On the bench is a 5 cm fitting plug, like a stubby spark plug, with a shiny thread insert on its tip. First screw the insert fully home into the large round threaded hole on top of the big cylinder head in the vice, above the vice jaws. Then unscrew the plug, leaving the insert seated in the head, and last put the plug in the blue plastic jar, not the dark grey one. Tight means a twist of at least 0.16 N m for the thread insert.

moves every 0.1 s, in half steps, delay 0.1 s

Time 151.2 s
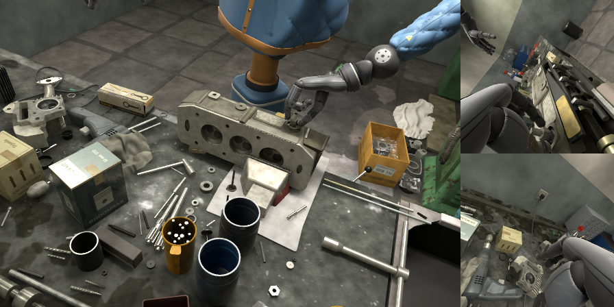C543 R438571447500600500413500450096t517487622i529606623m506607625r482607621e439508535 L547618410466589469591521464009t517472624i525436625m506456574r487459566e637527431

Lt500499499i500504499
Lt501489496i499510496m500500499r500500499
Lt502476491i498522490m500500497r500500497
L501498502t505463484i498532483
Lt505464483i497534480m500500497r500500497
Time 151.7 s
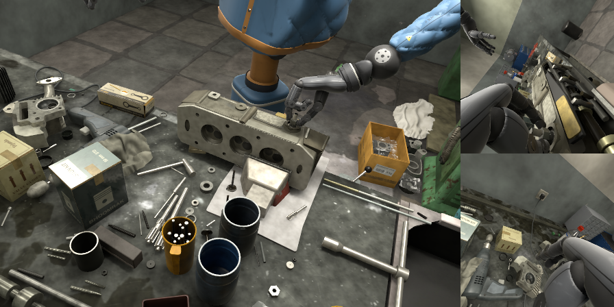C543 R437571447500600500413500450096t517487622i529606623m506607625r482607621e439508535 L547618410466589469591521463002t516467623i525441624m506456573r487459565e637527431

Lt506466483m500500497r500500497
Lm500500497
Lm500500497r500500497
Lt508467484m500500497r500500497
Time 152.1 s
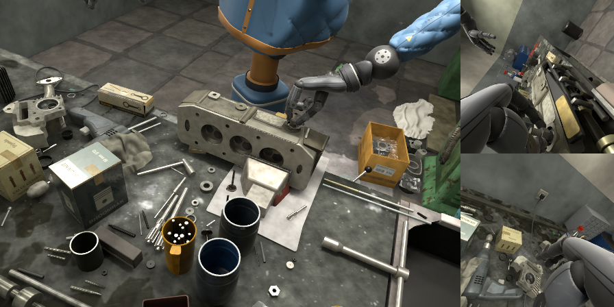C543 R437571447500600500413500450096t517487622i529606623m506607625r482607621e439508535 L547618410466589469591522464000t514464622i525441624m506456570r487459562e637527431

hold
Lm500500497r500499497
hold
L501496502499502498500
Li497534479m500499498r500499499
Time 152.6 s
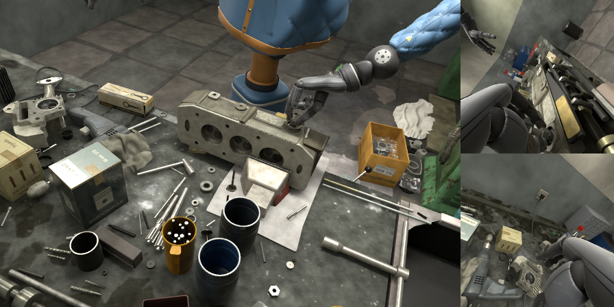C543 R437571447500600500413500450096t517487622i529606623m506607625r482607621e439508535 L547618410466589469591522464000t515465623i525441624m506456565r487459558e637527431

L501496502500504500500
L501496502500510500500
L501496502500520500500
L501496502500528500500
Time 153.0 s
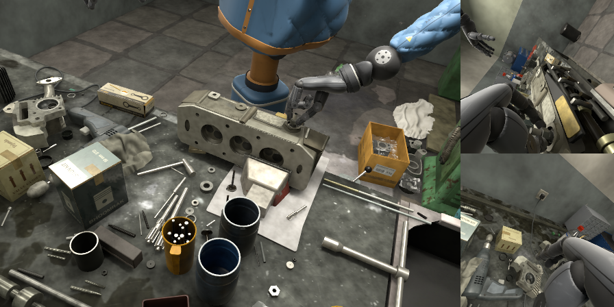C543 R437571447500600500413500450096t517487622i529606623m506607625r482607621e439508535 L547618410466589470589521460000t515465623i525441624m506455564r486458557e636526429

L500496500498540501500
L500498500498550501500
L500498500500558500500
L500498500500566500500
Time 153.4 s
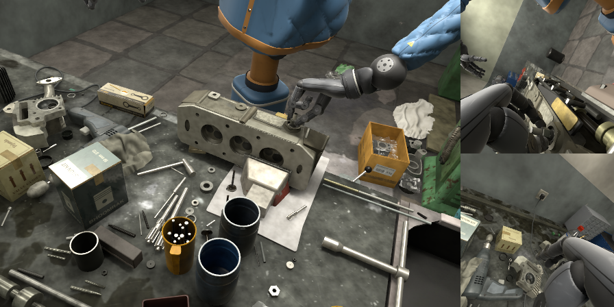C543 R438571447500600500413500450096t517487622i529606623m506607625r482607621e439508535 L547618410458589481574521436001t517465623i525440625m506455563r486458557e629522421

L500498500499580498500
L497498499499592498500
L497498499500596500500
L496498499500596500500
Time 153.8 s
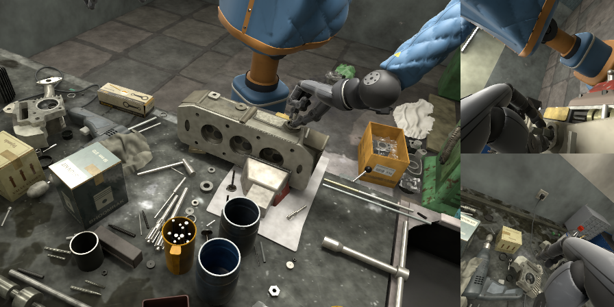C543 R437571447500600500413500450096t517487622i529606623m506607625r482607621e439508535 L546618410455589507526521406001t518465623i525440625m506455563r486458557e616524407

L496498501499596498500
L496498501499596498500
L494498502500596500500e409528463
L495498504500596500500
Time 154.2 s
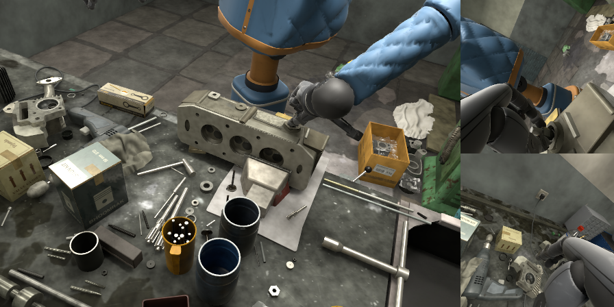C543 R437571447500600500413500450096t517487622i529606623m506607625r482607621e439508535 L546618410471589535458521412001t518465623i525440625m506455563r486458557e599532397

L495498504499596498500
L496498506499596498500
L496498506500596500500
L496496506500596500500e430508492
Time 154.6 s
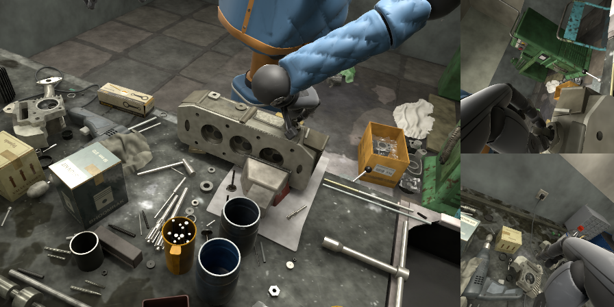C543 R437571447500600500413500450096t517487622i529606623m506607625r482607621e439507535 L546618410501589546410521462001t518465623i525440625m506455563r486458557e581536392

L496496508498596501500
L496498508498596501500
L498498507500596500500t503468484
L498496507500590500500
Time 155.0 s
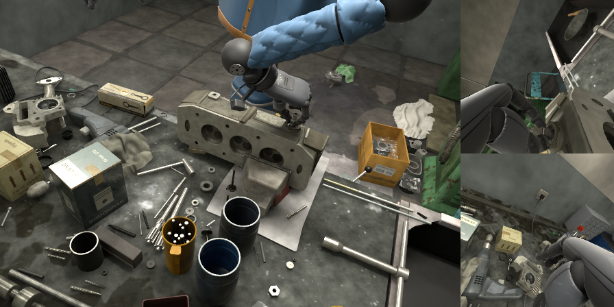C543 R437571447500600500413500450096t517487622i529606623m506607625r482607621e439507535 L546618411531589533408521532001t518465623i525440625m506455563r486458557e569538391

L498496507498566501500
L499496504498540501500e481498500
L499496504500518500500
hold
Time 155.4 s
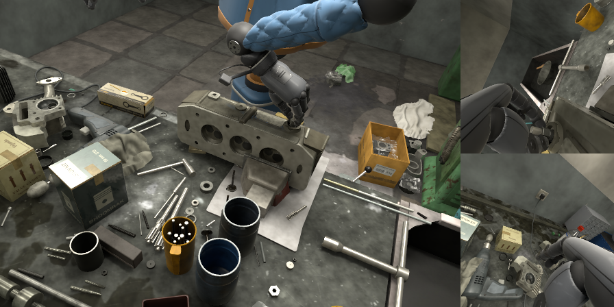C543 R438571447500600500413500450096t517487622i529606623m506607625r482607621e439508535 L546618411544589514435521573001t517465623i525440625m506455563r486458557e564539391

hold
hold
L499496503t502483494i499520492
L499496503500498500500t499500500i500501500
L499496503500494500500t500501500i500499500
